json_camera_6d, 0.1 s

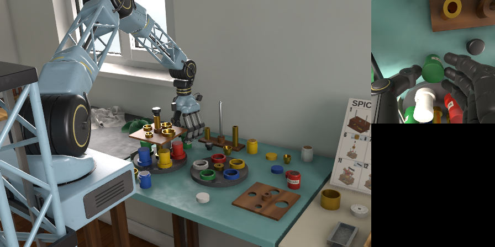R 2 45 1691, 5 93 36, 68 23 -70, 41, tips 0 -33 176, 30 28 178, 0 31 179, -30 29 178. Camera 713, -5 -93 -36
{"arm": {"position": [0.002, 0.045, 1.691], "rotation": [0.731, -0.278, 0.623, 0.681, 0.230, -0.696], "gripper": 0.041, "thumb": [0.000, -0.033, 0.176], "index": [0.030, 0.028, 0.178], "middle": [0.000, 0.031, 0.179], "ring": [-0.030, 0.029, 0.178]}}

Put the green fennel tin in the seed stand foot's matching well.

{"arm": {"position": [0.003, 0.042, 1.689], "rotation": [0.725, -0.280, 0.629, 0.687, 0.228, -0.690], "gripper": 0.024, "thumb": [0.000, -0.016, 0.170], "index": [0.030, 0.021, 0.175], "middle": [0.000, 0.020, 0.175], "ring": [-0.030, 0.020, 0.175]}}
